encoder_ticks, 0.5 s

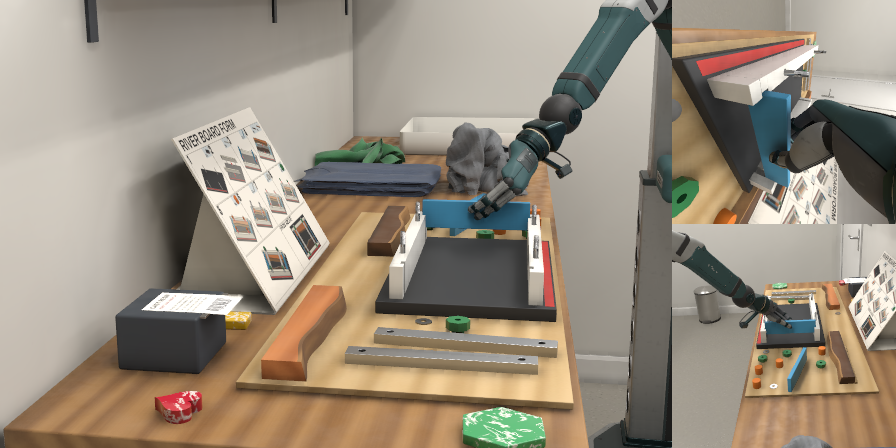R joints 42 32 105 -12 -64, 532 -458 93, 1 -74 -68, 100 7 -6, 7, tips 15 34 124, 21 56 126, 4 55 126. Torso joints 595. Base. Camera 2220 -321 462, -95 -22 -23, -23 97 -1
2527,2414,3238,1917,1321,7,15,34,124,21,56,126,4,55,126,595,0,0,2048

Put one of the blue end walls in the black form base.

2527,2448,3241,1882,1321,0,17,45,121,20,49,124,4,51,124,595,0,0,2048
